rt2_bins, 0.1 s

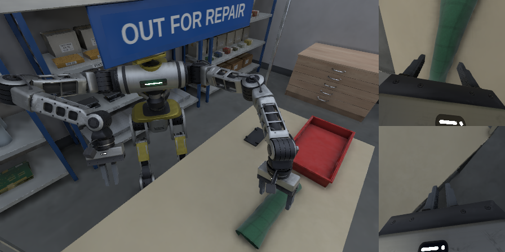R 464 -190 120, 47 0 -88, 0 -100 0, 18. L 625 337 78, 18 11 -98, -85 -48 -21, 80. Base. Camera 880 -18 668, -75 17 -64, 23 97 0

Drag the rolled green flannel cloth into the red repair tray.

0 128 128 128 128 128 128 213 130 129 119 128 128 128 71 128 128 128
